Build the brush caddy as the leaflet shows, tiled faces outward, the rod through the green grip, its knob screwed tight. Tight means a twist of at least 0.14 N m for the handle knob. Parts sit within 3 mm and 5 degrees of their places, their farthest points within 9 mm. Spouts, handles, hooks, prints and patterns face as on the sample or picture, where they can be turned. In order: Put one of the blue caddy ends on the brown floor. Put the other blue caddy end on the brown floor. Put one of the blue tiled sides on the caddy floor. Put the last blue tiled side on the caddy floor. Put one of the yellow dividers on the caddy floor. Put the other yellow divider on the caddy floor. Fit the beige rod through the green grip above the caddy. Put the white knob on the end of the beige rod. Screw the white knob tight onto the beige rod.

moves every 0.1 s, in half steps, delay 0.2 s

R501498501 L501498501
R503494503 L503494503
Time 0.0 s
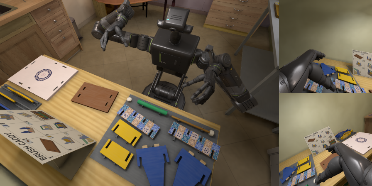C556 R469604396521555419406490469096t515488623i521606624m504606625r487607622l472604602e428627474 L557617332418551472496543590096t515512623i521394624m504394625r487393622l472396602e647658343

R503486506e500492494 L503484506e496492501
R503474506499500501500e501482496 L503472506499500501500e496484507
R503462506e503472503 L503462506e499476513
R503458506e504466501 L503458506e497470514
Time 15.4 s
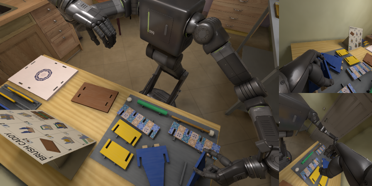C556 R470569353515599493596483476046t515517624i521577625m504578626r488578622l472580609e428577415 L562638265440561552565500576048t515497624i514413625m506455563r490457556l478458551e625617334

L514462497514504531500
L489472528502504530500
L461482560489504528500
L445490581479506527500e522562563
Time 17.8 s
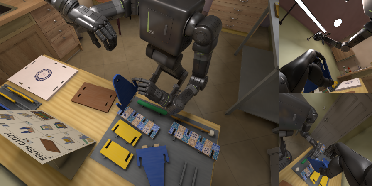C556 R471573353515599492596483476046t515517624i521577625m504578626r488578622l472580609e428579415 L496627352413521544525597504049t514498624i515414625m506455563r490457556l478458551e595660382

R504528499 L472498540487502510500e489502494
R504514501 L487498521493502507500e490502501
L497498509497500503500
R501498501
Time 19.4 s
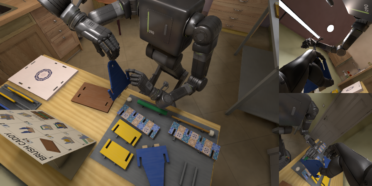C556 R472583353515599492594483471041t515519624i521575625m504574625r488575622l472577609e427587417 L488627362411517543515598492049t514498624i515414625m506455563r490457556l478458551e592660381

R508556497t500504500i500496500m500495500r500495500l500495500
R508556494500502500500t500504500i500496500m500495500r500495500l500495500
R508556494t500504500i500496500m500495500r500495500l500495500
R508556497t500504500i500496500m500495500r500495500l500495500
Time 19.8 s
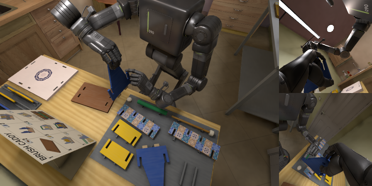C556 R474595353513599491591484463030t515524624i521570625m504568625r488569622l472571609e425595421 L488627363411517543515598492049t514498624i515414625m506455563r490457556l478458551e592660381

R507546499t500505500i500496500m500495500r500495500l500495500 Lt502476499
R504534499t500505500i500496500m500495500r500495500l500495500
R504518499t500505500i500496500m500495500r500495500l501494500
Rt500505500i500496500m500495500r500494500l501494500
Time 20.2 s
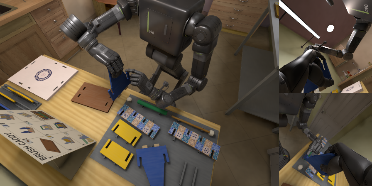C556 R475606352514599491591484463020t515529625i521565625m504562625r488563622l472564609e426602423 L488627362411517543515598492049t515498624i515414625m506455563r490457556l478458551e592660381

Rt500505500i500496500m500495500r500494500l500495500
Rt500505500i500496500m500495500r500494500l500495500
Rt500505500i500496500m500495500r500494500l500495500
Rt500500499i500495500m500500499
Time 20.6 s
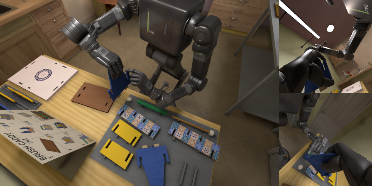C556 R475607351514599491591484463008t515535625i521561625m504556626r488556622l472557609e426603424 L488627362411517543515598492049t516498624i515414625m506455563r490457556l478458551e592660381

Rt500500499i500495500m500500499 Lt499476499
Rt501512496i500496498m500496498l500498500
Rt503530489i499489495m500491497
Rt505542478i499481490m501488494
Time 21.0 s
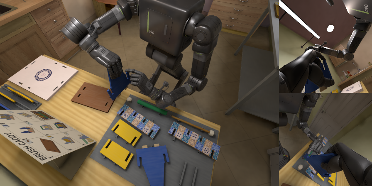C556 R475607351514599491591484463007t515534625i521557626m504555625r488551622l472553609e426603424 L488627363411517543515598492049t516498624i515414625m506455563r490457556l478458551e592660381

Rt505543475i499478489m501486492r501493497
Rt505541476m501485492r501492496
hold
Rr501495497
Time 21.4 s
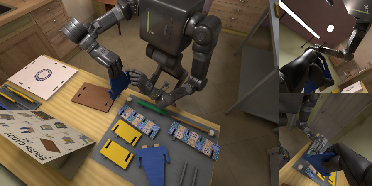C556 R475607351514599491591484463002t516538624i522557625m501553625r487551622l472552609e426603424 L488627363411517543515599492049t516498624i515414625m506455563r490457556l478458551e592660381

Lt499482500i501517499
R501498501 L499498501t499494500i500506500
Rt504541476r501494497 Lt500501500i500499500
Lt500501500
Lt500501500i500498500
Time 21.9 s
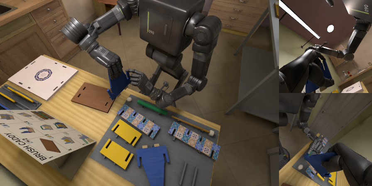C556 R475607351514599491591484463002t516539624i519557625m505554625r487550621l472552609e426603424 L488627362411517543515599492050t516498624i515414625m506455563r490457556l478458551e592660381

Rt503540477i501476489r501496498 Lt500501500i500497500
Lt500505500i500493500m500501502r500501501l500501501
Rt501538478i501474488m500485492r501499500 Lt500510499i500487500m500501505r500501502l501503503
Lt500510499i501486499m500500506r500500505l500501503
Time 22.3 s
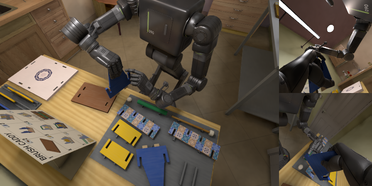C556 R475607351514599491591484463001t518540624i519559625m505554626r487548620l472552609e426603424 L488627362411517543515599492053t516501624i515411625m506455563r490457556l478458551e592660381

Lm500500506r500501504l501501505
Rt498538477i499475488m497484490 Lt499501500i500497499m500500506r500501507l501501504
Lt500499500m500501505l500501502
Lr500501504l500500502
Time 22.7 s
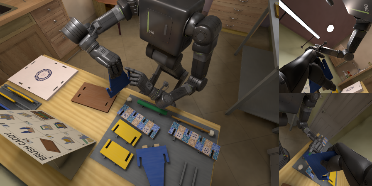C556 R475607351514599491591484463002t520540624i521559626m509554626r488548621l472552609e426603424 L488627362411517543515599492071t515512623i516396624m506455569r490458560l478460554e592660381

Lr500500502l500500502
Rm503486492r500497499 L504498499m500500501r500500501
L524494490
L548490480l501500501
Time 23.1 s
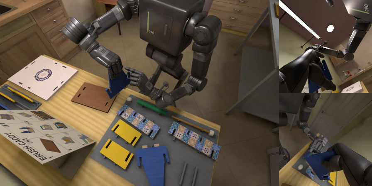C556 R475607351514599491591484463001t518540624i521559626m501553625r488549621l472552609e426603424 L488627362411517543515598492070t515511623i515395624m506456574r490460566l478461558e592660381

Rt497538478m497484491r500500499 L566484467500500497500
Rr500501500 L570480460499500493500
L541478462498500482500
Rr501496498 L501480467497500469500
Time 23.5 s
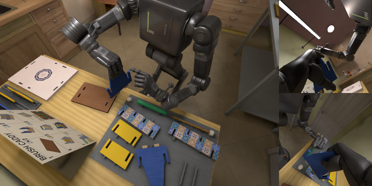C556 R475607351514599491591484463002t519539624i522559626m508554625r487548621l472552609e426603424 L496625358412518543516598492070t515511623i515395624m506456574r490460566l479461559e598659380

L476480473495500465500e526464405
R494500503 L467480476497498463500e519458398
R480510506501494504500 L467482476497498463500e512452402
R462524510503486508500t496538478m499483490 L470484476497496463500
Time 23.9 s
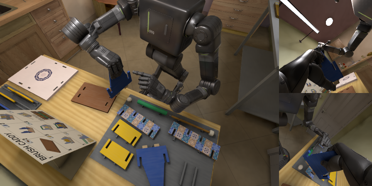C556 R476607351513599491591484463002t519539624i521559626m507554626r488548621l472552609e426603424 L500622351417536543535593490070t515511623i515395624m506456574r490460566l479461559e606653366

R441536515506478511500 L473488473497494463500
R428548519507474513500 L473492470498490465500
R425554519506474514500m502485491 L476494468500488466500
R429560517506476514500 L479498465503486466500
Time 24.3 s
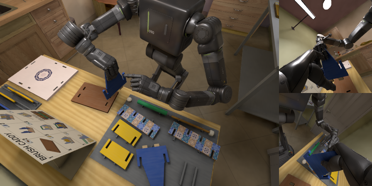C556 R468613353509599495595490471002t518539624i521559626m503553625r488548621l472552609e425603425 L494620345429558540559580489070t515511623i515395624m506456574r490460566l479461559e608641345

R453566513504484510500 L481502465503486466500
R480568509501492504500e499518513 L484504465503484469500
R494558506t496538478m500483490e500520511 L490502470501486476500
R499540504 L494502480501488482500
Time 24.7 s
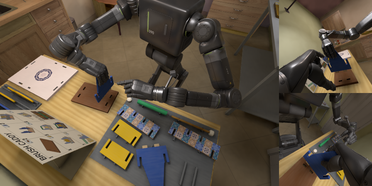C556 R453626356501600500599499487002t518539624i521559626m505553625r488549621l472552609e425605427 L490620336442574535578563496070t515511623i515395624m506456574r490460566l479461559e606630331

R501518501 L494504480501488484500
R501504501 L494506475501486482500
L493508468503482477500
L491510460504478473500
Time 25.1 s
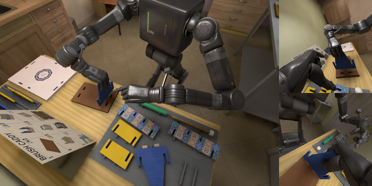C556 R453636356500600500599500488002t517539624i521559626m504553625r488549621l472552609e425608429 L488622330451582531586550505070t515511623i515395624m506456574r490460566l479461559e603625326

Rt495538478 L493510459504476473500
L494508460503476475500
L497504477501486484500
hold
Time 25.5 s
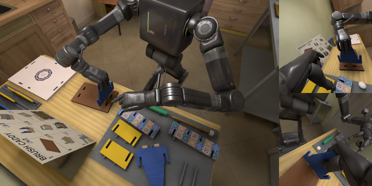C556 R453636356500600500599500488002t517539624i521559626m504553625r488549621l472552609e425609429 L487625322463589527592533520070t515511623i515395624m506456574r490460566l479461559e598621322

hold
hold
R500498503
hold
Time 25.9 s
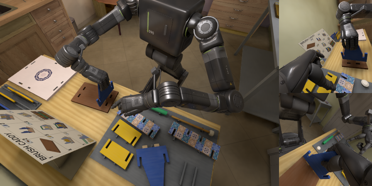C556 R453636356500600500599500488002t517539624i521559626m504553625r488549621l472552609e425609429 L487626318467591525593526526070t515511623i515395624m506456574r490460566l479461559e596620321

L499498504
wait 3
L500498500499498499500
L500502483500488492500
L498506467503476483500
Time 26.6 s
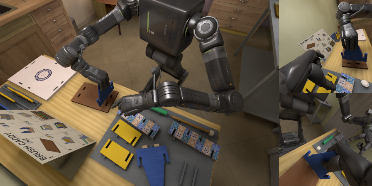C556 R453636356500600500599500488002t517539624i521559626m504553625r488549621l472552609e425609429 L487626318467591525593526526070t515511623i515395624m506456574r490460566l479461559e596620321

L500510460504470479500
Rt494538478i498475487m501482489r501497499 L501510462503472480500
L501506467500476483500
L503504475501480487500
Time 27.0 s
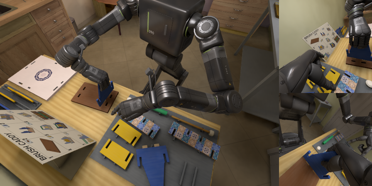C556 R453636356500600500599500488002t517539624i521559626m504553625r488549621l472552609e425609429 L487628312473594523590516540070t515511623i515395624m506456574r490460566l479461559e593618319

Ri497477489 L504504479501482490500
L504506476500480489500
L504506470500476486500
L504510465501470484500
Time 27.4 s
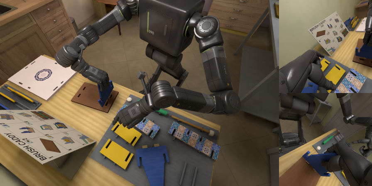C556 R453636356500600500599500488002t516538624i523557625m504553625r488550622l472552609e425609429 L487630305480596520584507554070t515511623i515395624m506456574r490460566l479461559e589617317

Ri496479490r501494497 L507512465500468486500
L510512465498466487500
L510512465498466487500
L511514466498466487500
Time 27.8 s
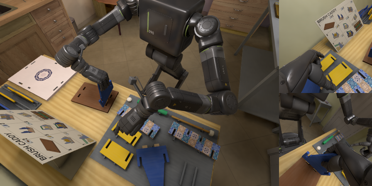C556 R453636356500600500599500488002t516538625i523556625m504553625r488551622l472552609e425609429 L489632298486597517571498570070t515511623i515395624m506456574r490460566l479461559e585615316

L512514467497466489500
L512514467496464490500
L514516469494464492500
L514516472494466492500
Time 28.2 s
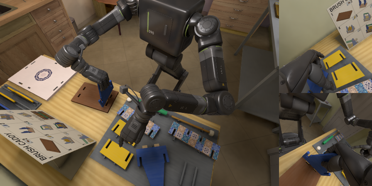C556 R453636356500600500599500488002t516538625i523557625m504553625r488550622l472552609e425609429 L491636290490599514551493586070t515511623i515395624m506456574r490460566l479461559e582615316

L514514474494470492500
L511512477496472493500
L513514479494470494500
L514518477494470494500
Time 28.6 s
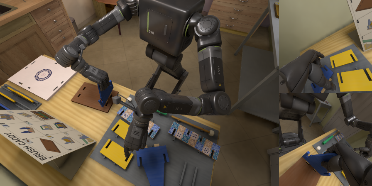C556 R453636356500600500599500488002t516538625i523557625m504553625r488550622l472552609e425609429 L494639283494599508528494596070t515511623i515395624m506456574r490460566l479461559e578615316

L514524474494468494500
L515532473493466493500
L513548476494470494500e482510507
L508562483496476496500e486516509
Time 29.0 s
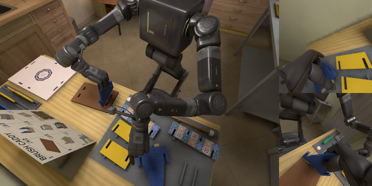C556 R453636356500600500599500488002t516538625i523557625m504553625r488550622l472552609e425609429 L497644277496600504505497600070t515511623i515395624m506456574r490460566l479461559e575617316

L506558491497486497500e493518510
L504546499
L501522501
hold
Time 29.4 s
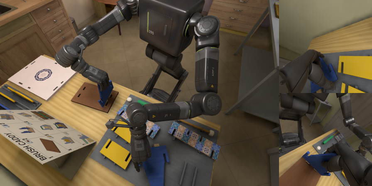C556 R453636356500600500599500488002t516538625i523557625m504553625r488550622l472552609e425609429 L499656272500600500487500599070t515511623i515395624m506456574r490460566l479461559e572620318

Rt496539478i497478489m501481488r501493497
hold
hold
Rm501482488r501497499
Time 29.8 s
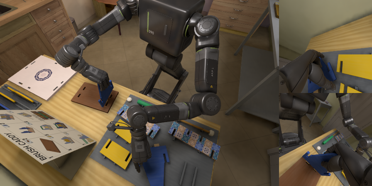C556 R453636356500600500599500488002t516538624i522557625m504553625r487550622l472552609e425609429 L500659272500600500487500599070t515511623i515395624m506456574r490460566l479461559e572621319

hold
hold
R500504503499494504500
R501510504497490506500
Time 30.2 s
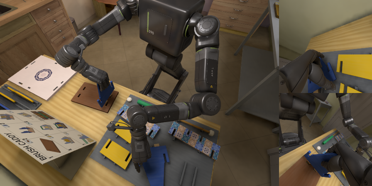C556 R453636356500600500599500488002t516538624i519557625m504553625r488549622l472552609e425609429 L499659272500600500487500599070t515511623i515395624m506456574r490460566l479461559e572621319

R501512504497490506500
R501510504497492506500
R500504503
R500500503499498501500
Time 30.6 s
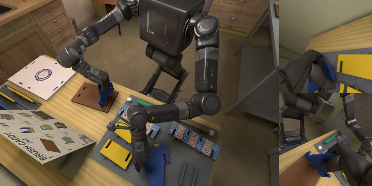C556 R453638356497600498600503493002t515538624i519557625m503553625r488549622l472552609e425609429 L499659272500600500487500599070t515511623i515395624m506456574r490460566l479461559e572621319

hold
hold
hold
hold
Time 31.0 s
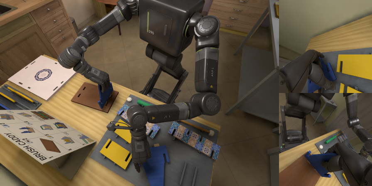C556 R452639357496600497600504496002t515538624i519557625m503553625r488549622l472552609e426609429 L499659272500600500487500599070t515511623i515395624m506456574r490460566l479461559e572621319

hold
hold
R503496503500498497500
R503494503500498494500
R500496503501498496500
R500498503
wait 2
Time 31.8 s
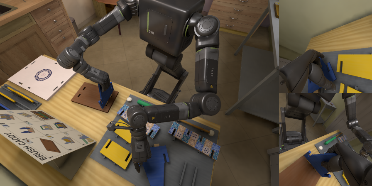C556 R453638357498600498600502497002t515538624i519557625m503553625r488549622l472552609e426609428 L499659272500600500487500599070t515511623i515395624m506456574r490460566l479461559e572621319

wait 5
R500498503
R500502503
R500506503
R500508503
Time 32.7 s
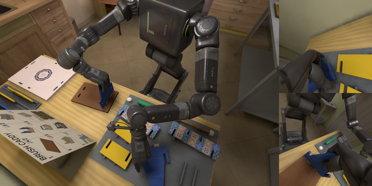C556 R453639357498600498600502497002t515538624i519557625m503553625r488549622l472552609e426609428 L499659272500600500487500599070t515511623i515395624m506456574r490460566l479461559e572621319

R500508503
R500508503i500477488m502482488r500498499
R500510503
R500510503
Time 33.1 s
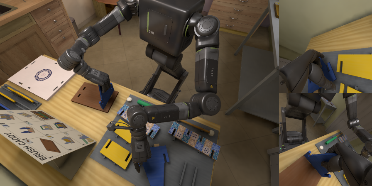C556 R453641357498600498600502497002t515538624i519557625m503553625r488549622l472552609e426610429 L499659272500600500487500599070t515511623i515395624m506456574r490460566l479461559e572621319

R500512503
R500514503500500500500t496540477i498478489r501499499
R500516503
R500516503
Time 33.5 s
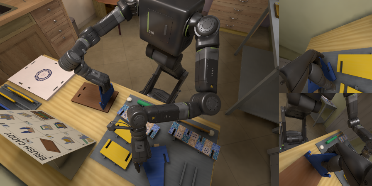C556 R453642357498600498600502497002t516538625i521557625m504552624r487549621l472552609e426611429 L500659272500600500487500599070t515511623i515395624m506456574r490460566l479461559e572621319

R500498503500500500500i497479490m501483489r500497498
hold
hold
Ri501477489
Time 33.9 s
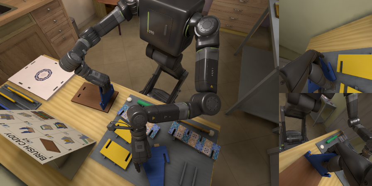C556 R453643357498600498600502496002t516538624i520557625m504553624r488549621l472552609e426611429 L500659272500600500487500599070t515511623i515395624m506456574r490460566l479461559e572621319

hold
hold
hold
hold
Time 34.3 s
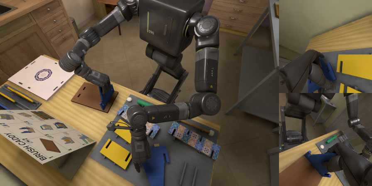C556 R453643357498600498600501496002t515538624i520557625m505553624r487549621l472552609e426612429 L499659272500600500487500599070t515511623i515395624m506456574r490460566l479461559e572621319

hold
hold
hold
hold
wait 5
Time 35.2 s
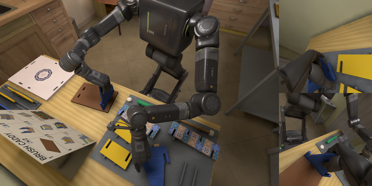C556 R453643357498600498600501496002t515538624i520557625m505553624r487549621l472552609e426612429 L499659272500600500487500599070t515511623i515395624m506456574r490460566l479461559e572621319

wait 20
Rr501497499
hold
hold
hold
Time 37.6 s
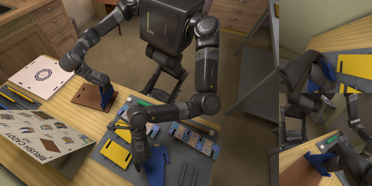C556 R453643357498600498600501496002t515538624i520557625m505553624r488550621l472552609e426612429 L499659272500600500487500599070t515511623i515395624m506456574r490460566l479461559e572621319

hold
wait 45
Rt497524490i500488495m500489494r500498500 L503522500t500496501i500504501
Rt499502500i500499500m500499500r500499500 L504544499
Rt500499500i500501500m501501500r500501500l500501500 L504550501i500503501
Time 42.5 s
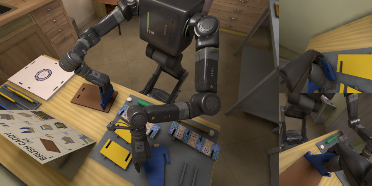C556 R453643357498600498600501496002t515538624i520557625m505553624r488550621l472552609e426612429 L499659272500600500487500599070t515511623i515395624m506456574r490460566l479461559e572621319

R500496503t500499500i500502500m501502500r500502499l500502500 L503540500
R500476503t499499499m500502499r500503500l500503500 L501522501
R501450504t499498500i500502500m500502500r500503500l500504500
R501424504t499492499i500508500m500509500r500512500l500510500
